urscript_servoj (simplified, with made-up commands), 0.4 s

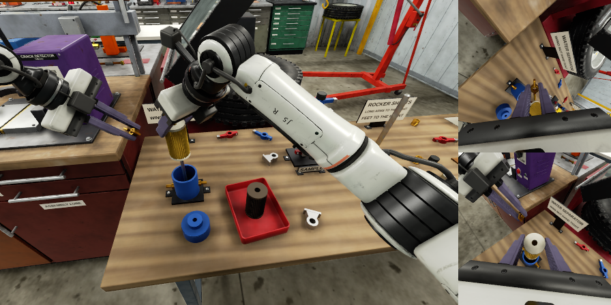R joints 76 -14 -58 71 -124 76 10, 511 259 250, 30 60 -74, 89 -45 0, 53. L joints 81 86 -72 106 -80 62 100, 507 382 213, 51 -33 -80, 83 -5 56, 20. Torso joints 349. Base. Head 15 41. Camera 151 22 525, 72 20 -66, 26 -96 0
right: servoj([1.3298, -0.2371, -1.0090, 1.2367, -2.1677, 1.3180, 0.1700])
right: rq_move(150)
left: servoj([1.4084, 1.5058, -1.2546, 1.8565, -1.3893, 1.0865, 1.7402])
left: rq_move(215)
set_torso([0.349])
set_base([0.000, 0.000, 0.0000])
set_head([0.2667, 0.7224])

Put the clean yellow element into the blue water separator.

right: servoj([1.2795, -0.2176, -1.0458, 1.2644, -2.1977, 1.2772, 0.1752])
right: rq_move(161)
left: rq_move(255)
set_base([0.000, 0.000, 0.0001])
set_head([0.2648, 0.7211])
